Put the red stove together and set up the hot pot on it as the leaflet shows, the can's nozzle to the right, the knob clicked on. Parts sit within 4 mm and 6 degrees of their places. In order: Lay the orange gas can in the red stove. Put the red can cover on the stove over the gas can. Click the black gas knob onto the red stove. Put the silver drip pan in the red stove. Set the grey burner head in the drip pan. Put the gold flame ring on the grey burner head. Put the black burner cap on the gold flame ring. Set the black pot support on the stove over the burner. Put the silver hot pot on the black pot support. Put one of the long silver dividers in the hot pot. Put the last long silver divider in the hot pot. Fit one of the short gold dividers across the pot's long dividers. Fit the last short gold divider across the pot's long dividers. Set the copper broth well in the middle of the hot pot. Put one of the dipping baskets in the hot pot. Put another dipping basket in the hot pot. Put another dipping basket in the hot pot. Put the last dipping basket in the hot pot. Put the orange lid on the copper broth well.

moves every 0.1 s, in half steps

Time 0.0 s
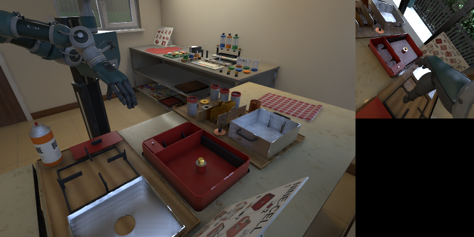C530 R451567403501600501589500455096t515488623i521606624m504606625r487607622l472604602e349499400

R499498504
hold
Ri501500500r500489501l500498501
R499500502i502500500m501500500r500458494l502476507
Rm502500500r502436467l506446496
Rm502500500r503447447l507438468
Ri501500500r502475452l504460454
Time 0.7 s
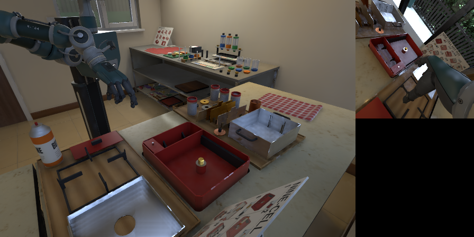C530 R451567403501600501589500455096t515488623i523606624m506606625r489544593l477552599e349499400

Rl502486464
Rr500500493
Rr500500498l501500497
Rl501500498 B501503498
Rr500500499l501500498 B504510494
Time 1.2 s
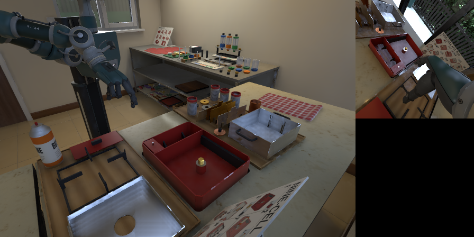C530 R451567403501600501589500454096t515488623i524605624m506606625r490540567l479538563e349499400

B508520489
Rl500500498 B513530483
R504498507 B517539478
B520546473
Rl500501499 B523552470
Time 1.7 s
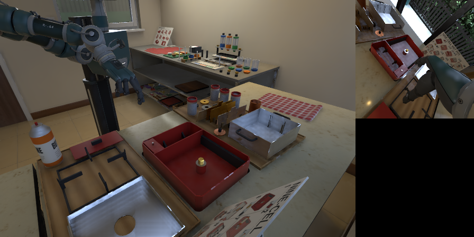C530 R457566410501600500586500449096t515488623i524605624m506606625r490540566l479538561e356498414

B525556467
B527560464
B528562463
B528562463
B527561465
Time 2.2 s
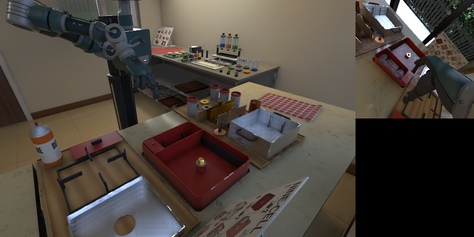C530 R471566422501600500578500438096t515488623i524605624m506606625r490540566l478539560e371498439

B525558466
B523553468
B521547472
B518540476
B514533481
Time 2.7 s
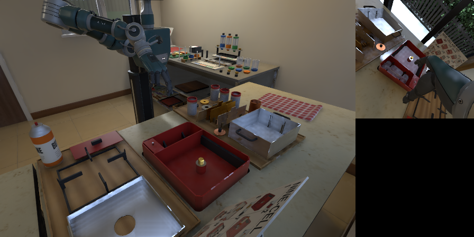C530 R485567431501600500571500429096t515488623i524605624m506606625r490540566l478539560e386499459

B510524486
B506514492
hold
hold
hold
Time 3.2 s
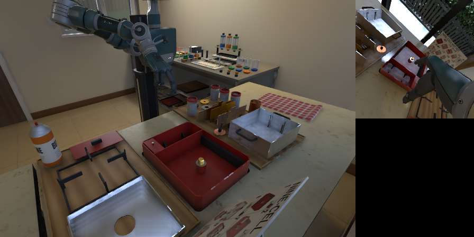C530 R488567433501600500569500427096t515488623i524605624m506606625r490540566l478539560e390499464

hold
hold
hold
hold
hold
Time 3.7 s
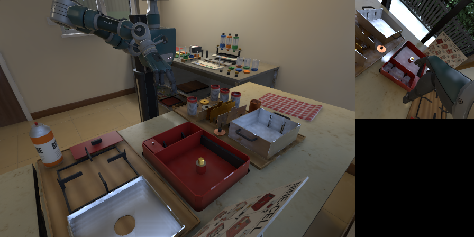C530 R488567433501600500569500427096t515488623i524605624m506606625r490540566l478539560e391499464

hold
R501488502e498492499
R501472502e498476499
R501456504e498464501
R501446504e495460503
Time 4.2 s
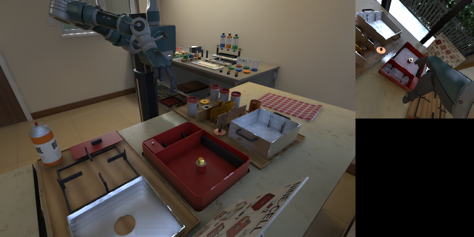C530 R488561433501600500569500427096t515488623i524605624m506606625r490540566l478539560e391493464

R501448504e495460503
R499456502e496462499
R499460502e496462499
R501458502e498462499
R501460504e498464499
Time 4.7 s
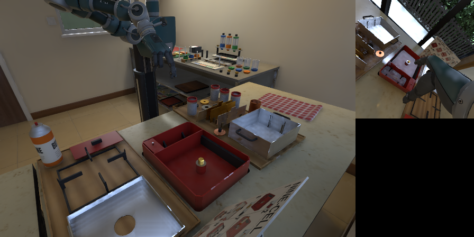C530 R488549433501600500569500427096t515488623i524605624m506606625r490540566l478539560e391482465

R501466504e497466497
R501478502e497476495
Re499492496
hold
R499498504
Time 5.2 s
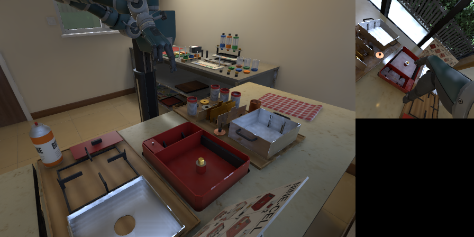C530 R488544433501600501569500427096t515488623i524605624m506606625r490540566l478539560e391476464

hold
hold
hold
R499500502500498500500
R498502501499494502500e495500503
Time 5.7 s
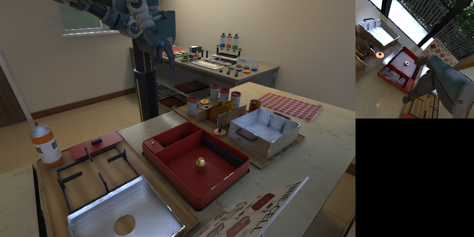C530 R488544433501600501570500428096t515488623i524605624m506606625r490540566l478539560e391477464

R494504500499492502500e494498507
R489506501498488501500e491498510
R485508500498486501500e486500513
R482510497495482503500e486500515
R479512494495480503500e483500516
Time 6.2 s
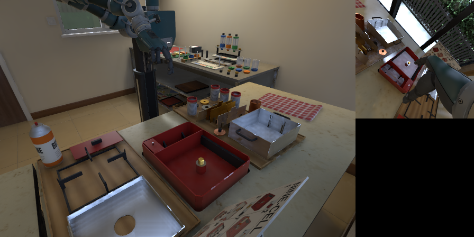C530 R484547431499600498579500438096t515488623i524605624m506606625r490540566l478539560e389475467

R475512491494478500500e480500519
R472510488490476499500e477500523
R469510485488476497500e477500525
R466510482487478496500e476500527
R463510477481478495500e473504530
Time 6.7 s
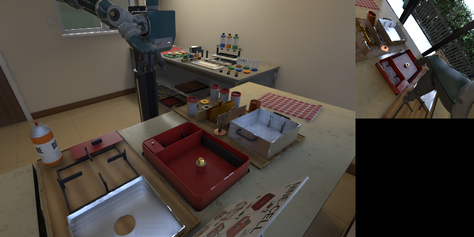C530 R476550426503599487590492456096t515488623i524605624m506606625r490540566l478539560e383475473

R459508474477480494500e472506532
R454506471473482492500e470508533
R448506465469484493500e469510535
R442506461466488495500e469512535
R435506459462494496500e467518536
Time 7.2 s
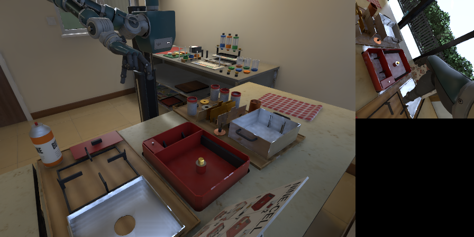C530 R462551415512592462593476474096t515488623i524605624m506606625r490540566l478539560e376476482

R428506459459498497500e466522538
R422508460458502501500
R416512460457508505500e467530536
R410514465458512509500e471528536
R405518469459516513500e472530534
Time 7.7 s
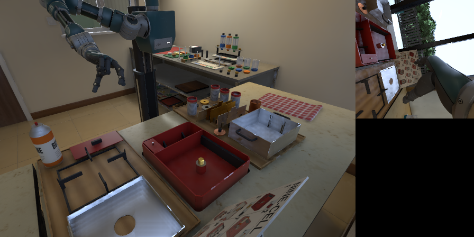C530 R439554403506571430593470478096t515488623i524605624m506606625r490540566l478539560e367482492

R403520477462518518500e474532532
R400524485466522519500e477534531
R403530492471524523500e477534531
R407532499475524524500e480534526
R412534504480524526500e483532522
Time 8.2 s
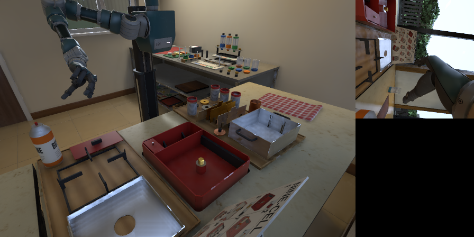C530 R411561399479547414592480466096t515488623i524605624m506606625r490540566l478539560e361491501

R418534510484522527500e486530521
R427534515489520526500e489528518
R437532518492520523500e492526512
R450530517495518519500e493524509
R460524516498514516500e493520510
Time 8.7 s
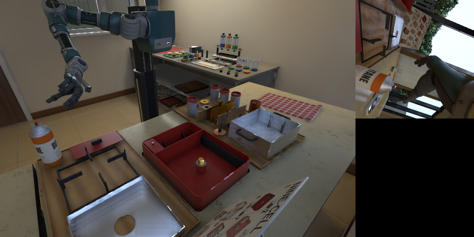C530 R392569403455533417587495451096t515488623i524605624m506606625r490540566l478539560e358497506

R469518514498510514500e496518505
R478514511499508510500e497512503
R488508507500504506500
R497502503
hold
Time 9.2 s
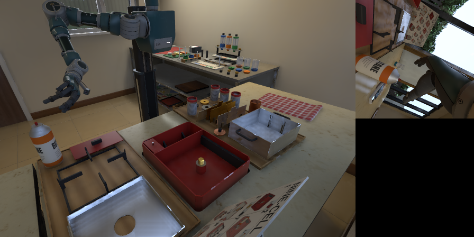C530 R388572405450530419585500447096t515488623i524605624m506606625r490540566l478539560e357499508

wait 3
R504498501
hold
R504498501
hold
hold
R504516501t500505501i500492501m500495500
R504536501t500510501m500489500
R502552499t500508501i500493501e500534471
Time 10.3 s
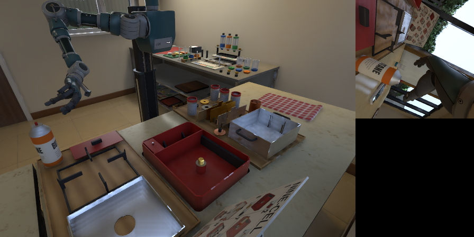C530 R388575405450529419585500447093t515492624i524599625m506602625r490540566l478539560e358501505

R502558501t500506500i500496500m500495500e500534471
R504550501t500504501
R503536503t500512501i500493500m500495500r500501498l501500498
R501518502t500501500i501500500m500499500r500501500l501500500
Rt500498500i500501500
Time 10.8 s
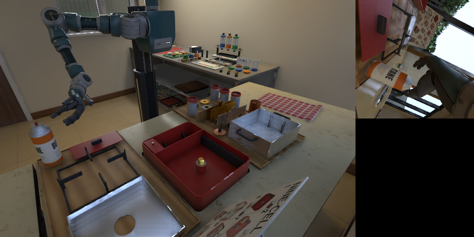C530 R388586405450529419585500447075t515503625i524592626m506594625r490540565l479539559e358507499

Rt500494499i500503500r500500501l500500501
hold
hold
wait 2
R500500500
hold
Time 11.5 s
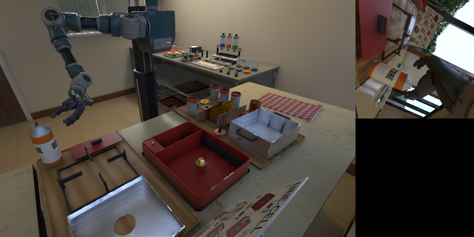C530 R388586405449530419585500447082t515498624i524595626m506595625r490540566l479539560e358507499

hold
hold
R490506476t500499500i500501500m500501500
R477514454t500501500m501500500
R474520445i500499500m500499500e510526465
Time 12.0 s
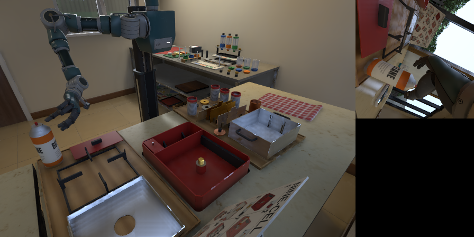C530 R384589398449529419585500447082t515498624i524596626m506595625r490540566l479539560e359508496

R473518447e509524469
R474514453e508520471
R477512463
R487508480
hold
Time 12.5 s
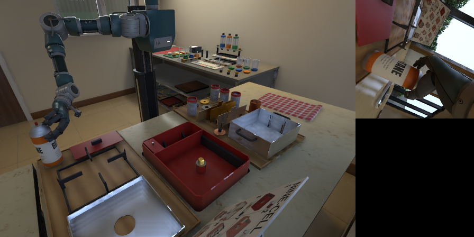C530 R379592388450530419585500447080t515499624i524594626m506594625r490540566l479539560e361513490

hold
Rt500504500i500498500m500497500
Rt500506500i500496500m500495500
Rt500506500i500496500m500495500
Rt500506500i500496500m500495500
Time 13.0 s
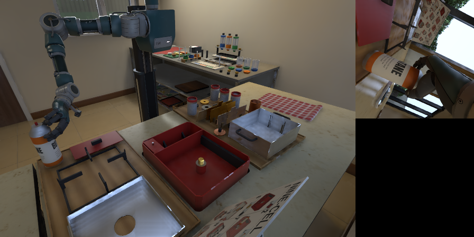C530 R379592388449530419585500447070t515505624i524591626m506590625r490540566l479539560e361513490

Rt500506500i500496500m500495500
Ri500496500m500495500
Rt499500500i500496500m500495500
Rt500499500i500496500m501500500
Ri500496500
Ri500495500m500501500
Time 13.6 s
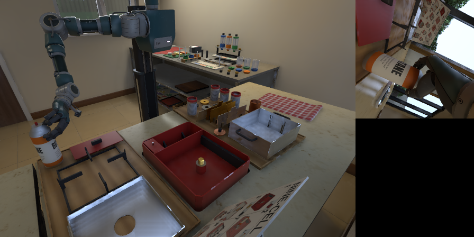C530 R379592388449529419585500447064t515506624i524584626m507586625r490540566l479539560e361513490

Rt501523498i499491499m499489498r500500498l500500498
R502498501t503545490i498480497m499478495r500500497
Rt506560478i498471494m499471491l501500497
Rr500500497
Rt506559477i498468493m499469490r500500497l501501497
hold
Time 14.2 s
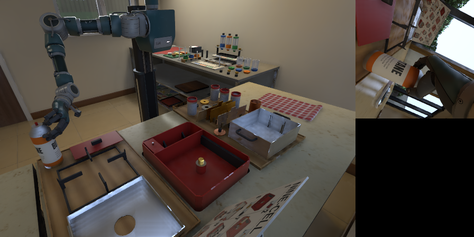C530 R379592388449530419585500447059t515510624i524583625m506584625r490540562l479540556e361513490

Rr500500497l500500498
Rl500500498
Rr500501497l500500498
hold
Rr500501498l500501498
R501500502
Rr500501498e477586575
Re476650624
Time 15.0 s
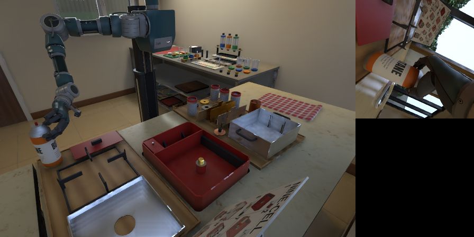C530 R379592388449529419585501447059t515510625i524583625m505583625r490541557l478541552e359517494

R505500505e492638604
Rt505559476r499501499l500501499e510604563
Re513578541
Re514560531
Re514552525
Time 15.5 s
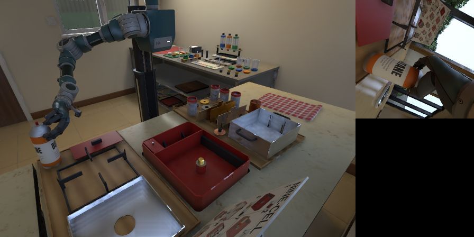C530 R379592388450529419585500447058t513510624i524583625m505583625r490543556l478542551e360542512

Re514542518
Re515538514
Re512530510
hold
hold
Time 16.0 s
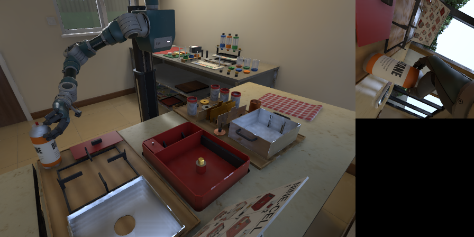C530 R379592388450529419585500447058t513510624i524583625m505583625r490543556l478542551e362549516

hold
R501478502
R499454502
R501424498e471404477
R500408500499502502500e471376469
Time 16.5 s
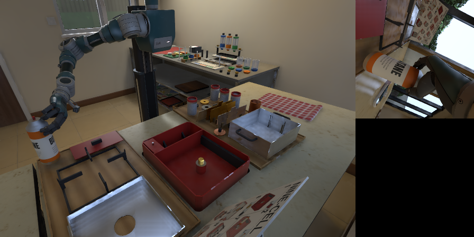C530 R378584388450530419585500447058t515510625i524583625m506583625r490543556l478542551e358538514

R504402501e481376472
R504404501
R502406501
R502412501e506396487
R502428501e511408484
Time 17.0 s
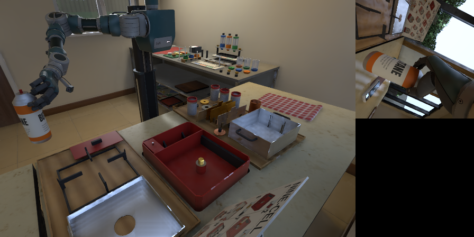C530 R379562388449530419585500447058t515510625i524583625m506583625r490543556l478542551e356507510

R504448499e512438487
R502470501e505476497
Re501498498
hold
hold
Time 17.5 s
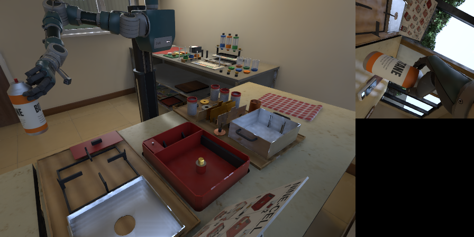C530 R379553388449530419585500447058t515510625i524583625m506583625r490543556l478542551e357498509

hold
R504496499
R511496499501498498500
R519496497502494499500e504496487
R531496494505492497500e505490481
